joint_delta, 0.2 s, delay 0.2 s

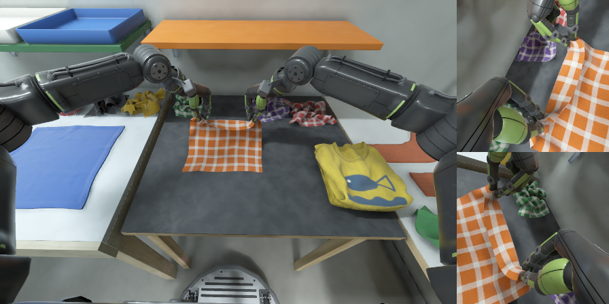R joints 93 34 -87 87 84 -57 13, 578 -74 106, 1 1 -100, 74 67 1, 0, tips 18 38 125, 23 52 126, 8 49 126, -10 43 56, -22 42 51. L joints 97 37 -93 87 89 -54 11, 578 99 106, 1 0 -100, -75 67 -1, 0, tips 15 -35 126, 24 -50 125, 7 -50 127, -10 -43 56, -22 -42 51. Torso joints 324. Base. Camera 102 2 469, 66 1 -75, 2 -100 0

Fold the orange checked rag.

R485474505439507511459500t499520492i498491496m497490494r500500500l501499501 L480475506441508509459500t502478492i498508497m498512494r500500500l501501500 B500500500
